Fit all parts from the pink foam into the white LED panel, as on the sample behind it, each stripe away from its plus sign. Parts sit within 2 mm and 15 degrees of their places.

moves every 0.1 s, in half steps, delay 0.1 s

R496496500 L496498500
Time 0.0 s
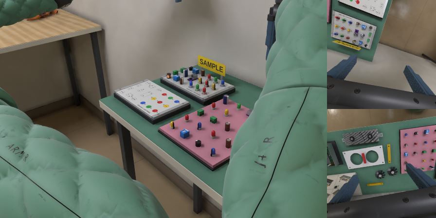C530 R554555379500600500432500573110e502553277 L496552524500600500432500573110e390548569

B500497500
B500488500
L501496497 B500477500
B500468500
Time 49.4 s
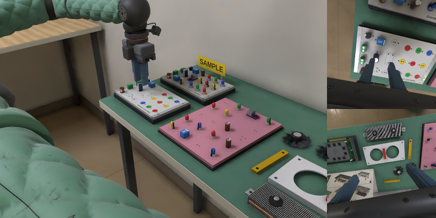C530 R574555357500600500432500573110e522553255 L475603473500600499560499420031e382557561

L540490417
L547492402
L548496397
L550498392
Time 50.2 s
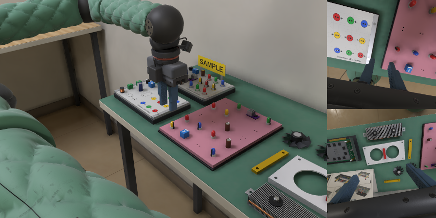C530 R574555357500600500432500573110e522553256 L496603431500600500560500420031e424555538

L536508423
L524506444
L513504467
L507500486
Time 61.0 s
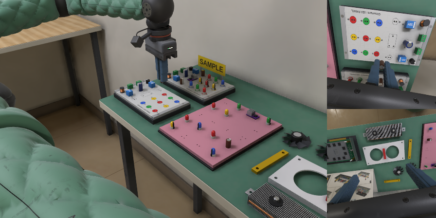C530 R574555357500600500432500573110e522553255 L490601474500600500447500585011e396553556

L487498515500488500500
L494498505
hold
hold
L498512501
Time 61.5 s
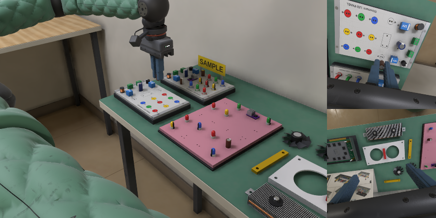C530 R574555357500600500432500573110e522553255 L487601477500600500440500580011e390554558

L498526501
L498528501
L496524500
L496520500
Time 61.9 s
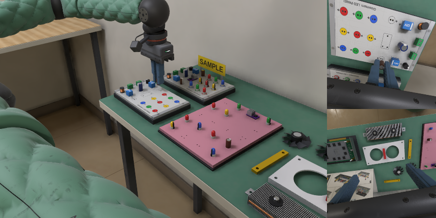C530 R574555357500600500432500573110e522553255 L488606477500600500440500580011e390556558

L497514499
L498510501
L498508501
hold
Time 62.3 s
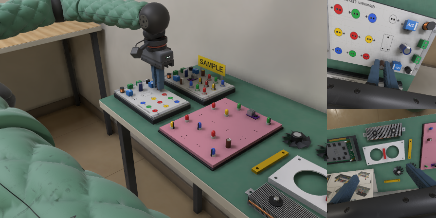C530 R574555357500600500432500573110e522553255 L487610477500600500440500580011e390559558

L497504499
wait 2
L497502499500500500515
L497502499500500500509
L497500499
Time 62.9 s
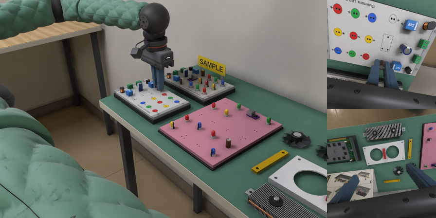C530 R574555357500600500432500573110e522553255 L487610477500600500440500580011e390559558

L497494499
L498474501
L497462499
L503466496500504500500
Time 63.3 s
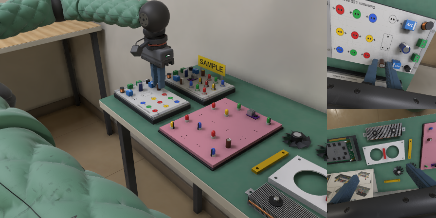C530 R574555357500600500432500573110e522553255 L487607478500600500440500580020e390558558

L511478490500510500511e523486491
Re509506509 L526486481500520500500
L544488470500532500500
L563488456500546500500
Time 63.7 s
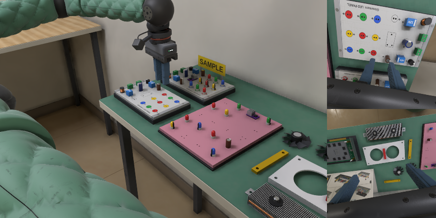C530 R574555357500600500432500574110e522554256 L492603474500600500450500586031e394554556

L580494444500558500500
L595492435500570500500
L599494433500572500500
L601496432499574498500e603500422
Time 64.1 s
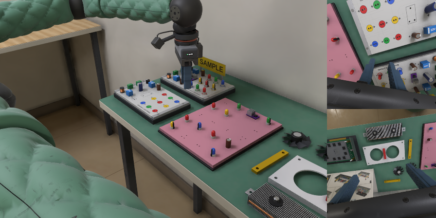C530 R574555357500600500432500573110e522553255 L511602462499600500494500600031e413554546

L604498430499576498500e603498413
L602504431501574497500e595504411
L599508433501574497500e589508409
L589510440499566498500e576510413
